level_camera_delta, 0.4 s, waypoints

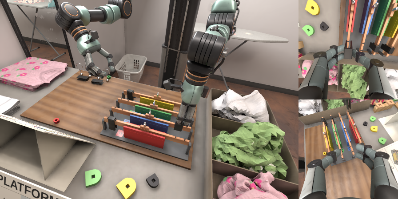R -147 321 544, 60 71 -37, -53 0 -85, 36, tips 0 -27 145, 12 26 147, -12 26 146. L 134 373 358, -4 100 -1, 22 2 98, 13, tips 0 15 145, 12 -15 147, -12 -15 146. Base. Camera 1397, 4 64 76, 100 -6 0

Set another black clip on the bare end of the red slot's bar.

R500500500500499501501t500500500i500500500m500501500 L514532494497508496488t500477488i500520491m500519492 B499500500
